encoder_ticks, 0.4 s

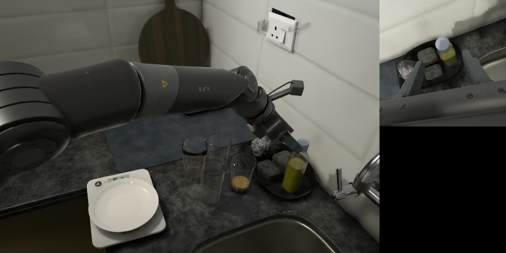R joints 109 42 40 77 -62 35 -129, 95 -818 1033, -6 -70 -71, -100 10 -1, 69. Camera -364 -365 1488, 75 -32 -58, -38 -92 1
3289,2528,2507,2922,1342,2445,579,69

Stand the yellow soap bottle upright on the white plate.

3269,2593,2479,2891,1289,2413,612,60
